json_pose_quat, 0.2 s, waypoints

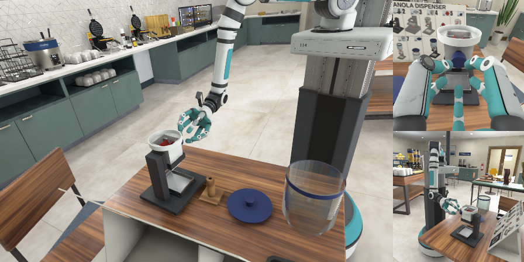R 671 -208 932, 94 26 -23, 0 -66 -75, 45, tips 0 -30 146, 29 -9 147, 18 25 146, -18 25 146, -30 -9 146. Base. Camera 1093 397 1347, -54 -69 -48, -75 65 -10
{"arm": {"position": [0.671, -0.208, 0.932], "rotation": [0.340, -0.748, 0.237, -0.518], "gripper": 0.045, "thumb": [0.000, -0.030, 0.146], "index": [0.029, -0.009, 0.147], "middle": [0.018, 0.025, 0.146], "ring": [-0.018, 0.025, 0.146], "little": [-0.030, -0.009, 0.146]}, "base": [0.000, 0.000, 0.000]}

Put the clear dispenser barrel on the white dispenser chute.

{"arm": {"position": [0.670, -0.204, 0.932], "rotation": [0.327, -0.754, 0.239, -0.517], "middle": [0.017, 0.024, 0.146], "ring": [-0.018, 0.025, 0.147]}}
